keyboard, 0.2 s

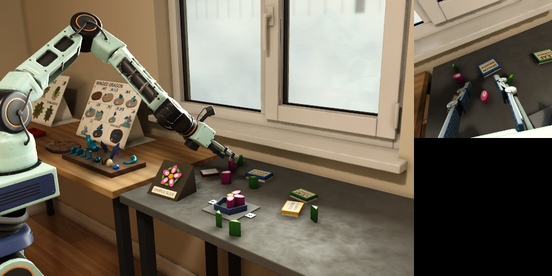R 49 436 1362, 62 64 46, 59 1 -81, 56. Base. Camera 1343, -1 27 96, 100 4 0

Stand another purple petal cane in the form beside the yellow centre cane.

> a5 f3 w46 e2
